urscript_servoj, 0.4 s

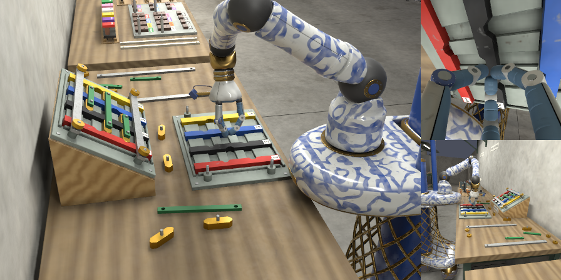R joints -5 54 -65 118 61 73 36, 344 -203 67, -1 32 -95, -66 -72 -24, 4, tips 0 -12 145, 7 4 144, -8 5 144. Torso joints 583. Base. Camera 621 1040 784, -15 -85 -51, -98 18 0
servoj([-0.0890, 0.9443, -1.1366, 2.0562, 1.0695, 1.2824, 0.6272])
rq_move(248)
set_thumb([0.000, -0.012, 0.145])
set_index([0.007, 0.004, 0.144])
set_middle([-0.008, 0.005, 0.144])
set_torso([0.583])
set_base([0.000, 0.000, 0.0000])

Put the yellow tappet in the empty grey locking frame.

servoj([-0.1490, 0.9456, -1.0931, 2.1415, 1.1197, 1.4218, 0.9114])
rq_move(231)
set_thumb([0.000, -0.015, 0.147])
set_index([0.013, 0.008, 0.147])
set_middle([-0.013, 0.007, 0.147])
set_base([0.000, 0.000, -0.0001])
